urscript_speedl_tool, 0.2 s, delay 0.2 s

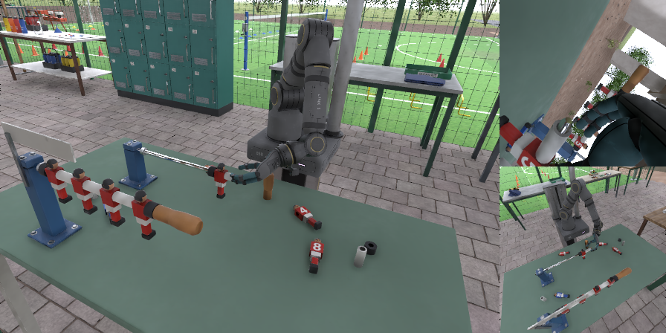R -16 412 706, -91 28 31, -31 5 -95, 44, tips 13 12 104, 18 68 105, 3 68 105. Base. Camera 560, 2 48 87, 100 -3 0

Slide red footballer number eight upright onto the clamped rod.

speedl(in_tool([0.039, 0.121, -0.091, -0.70, 0.26, -0.53]), a=5)
rq_move(113)
set_thumb([0.000, 0.000, 0.000])
set_index([0.000, 0.000, 0.000])
set_middle([0.000, 0.000, 0.000])
set_base([0.000, 0.000, 0.00])
